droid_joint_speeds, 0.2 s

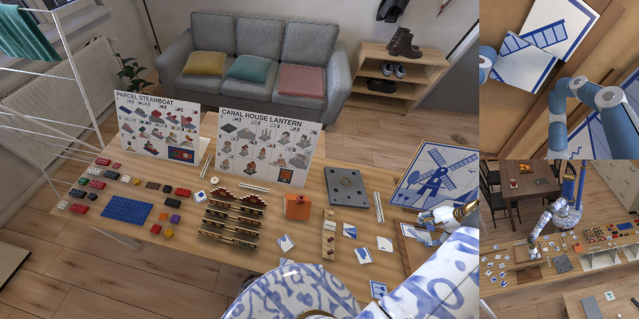R joints 6 63 -16 65 28 49 -64, 665 -131 39, 12 8 -99, 82 55 15, 40, tips 0 -71 147, 6 1 145, -7 2 146. Torso joints 533. Base. Head 45 54. Camera -8 203 788, 42 42 -81, 71 -71 0

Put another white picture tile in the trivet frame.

[-0.02, 0.07, -0.01, -0.16, -0.02, 0.08, 0.08, 0.82, 0.000, -0.006, 0.000, 0.000, 0.000, 0.000, 0.000, 0.000, 0.000, 0.000, 0.000, 0.000, 0.00, 0.00, 0.00]
